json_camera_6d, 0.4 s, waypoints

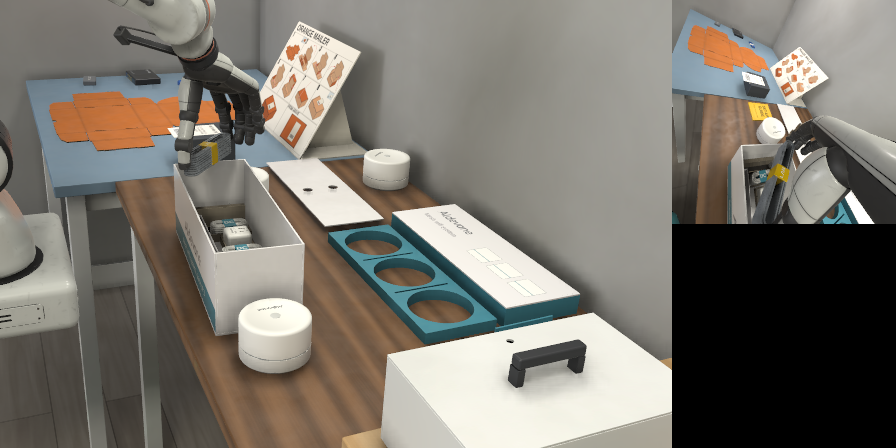R -225 -136 1403, -7 91 40, 34 -36 87, 136, tips 22 -21 170, 30 156 173, 6 152 174, -18 151 172, -39 146 146. Base. Camera 655, 5 -91 -41
{"arm": {"position": [-0.225, -0.136, 1.403], "rotation": [-0.939, -0.198, 0.283, 0.338, -0.358, 0.871], "gripper": 0.136, "thumb": [0.022, -0.021, 0.170], "index": [0.030, 0.156, 0.173], "middle": [0.006, 0.152, 0.174], "ring": [-0.018, 0.151, 0.172], "little": [-0.039, 0.146, 0.146]}, "base": [0.000, 0.000, 0.000]}

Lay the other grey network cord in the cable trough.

{"arm": {"position": [-0.219, -0.145, 1.418], "rotation": [-0.775, -0.294, 0.559, 0.630, -0.286, 0.722], "gripper": 0.136, "thumb": [0.021, -0.019, 0.171], "index": [0.030, 0.153, 0.174], "middle": [0.006, 0.152, 0.175], "ring": [-0.018, 0.150, 0.173], "little": [-0.039, 0.146, 0.147]}, "base": [0.000, 0.000, 0.000]}
